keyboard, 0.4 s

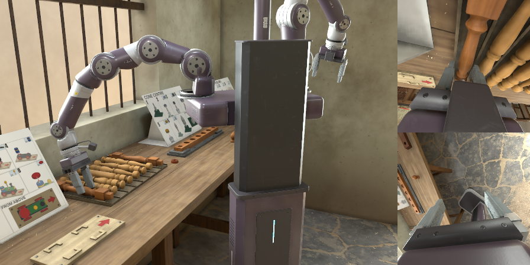R 535 165 1507, -5 96 26, 83 19 -52, 94. L -410 516 1185, 32 94 -13, 38 0 93, 43. Base. Camera 1378, 0 26 97, 100 1 0

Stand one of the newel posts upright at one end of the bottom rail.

R> d1 L> d1 f11
